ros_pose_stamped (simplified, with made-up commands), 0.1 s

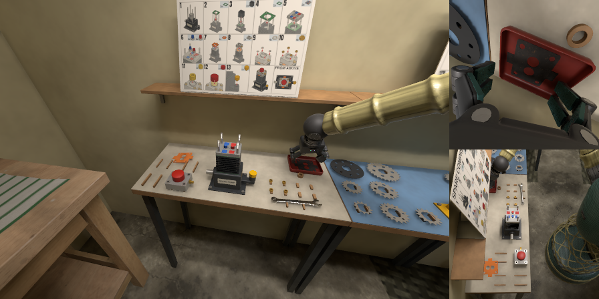R 754 -356 41, 41 -25 -88, 16 97 -20, 106. Camera 139 1 509, 82 2 -57, 2 -100 0
pose: {position: {x: 0.7537, y: -0.3563, z: 0.0408}, orientation: {x: 0.055, y: 0.968, z: -0.115, w: 0.218}}
gripper: {position: 0.1063}

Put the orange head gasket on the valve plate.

pose: {position: {x: 0.7446, y: -0.3410, z: 0.0684}, orientation: {x: 0.055, y: 0.968, z: -0.114, w: 0.218}}
gripper: {position: 0.1093}
